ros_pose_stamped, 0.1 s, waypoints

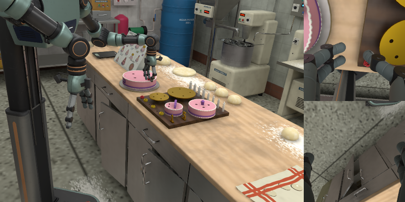R 359 -359 267, 0 0 -100, 0 100 0, 126, tips 0 -75 146, 12 74 147, -12 74 147. L 428 461 124, 0 1 -100, 70 -71 -1, 27, tips 0 23 145, 12 -22 147, -12 -22 146. Base. Camera 766 -1165 727, -17 89 -41, 97 22 6
right_pose: {position: {x: 0.3595, y: -0.3589, z: 0.2668}, orientation: {x: 0.000, y: -1.000, z: 0.000, w: 0.001}}
right_gripper: {position: 0.1261}
right_thumb: {thumb_x: 0.0000, thumb_y: -0.0749, thumb_z: 0.1456}
right_index: {index_x: 0.0115, index_y: 0.0736, index_z: 0.1467}
right_middle: {middle_x: -0.0115, middle_y: 0.0736, middle_z: 0.1467}
left_pose: {position: {x: 0.4284, y: 0.4606, z: 0.1245}, orientation: {x: -0.925, y: -0.379, z: -0.001, w: 0.006}}
left_gripper: {position: 0.0271}
left_thumb: {thumb_x: 0.0000, thumb_y: 0.0226, thumb_z: 0.1453}
left_index: {index_x: 0.0115, index_y: -0.0215, index_z: 0.1466}
left_middle: {middle_x: -0.0115, middle_y: -0.0217, middle_z: 0.1464}
base: {forward: 0.0000, left: 0.0000, turn_left: 0.000}

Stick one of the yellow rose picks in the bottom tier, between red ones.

right_pose: {position: {x: 0.3593, y: -0.3589, z: 0.2668}, orientation: {x: 0.000, y: -1.000, z: 0.000, w: 0.000}}
left_pose: {position: {x: 0.4540, y: 0.3891, z: 0.1174}, orientation: {x: -0.921, y: -0.389, z: 0.000, w: 0.007}}
left_gripper: {position: 0.0278}
left_thumb: {thumb_x: 0.0000, thumb_y: 0.0233, thumb_z: 0.1449}
left_index: {index_x: 0.0115, index_y: -0.0217, index_z: 0.1466}
base: {forward: -0.0002, left: -0.0001, turn_left: 0.000}
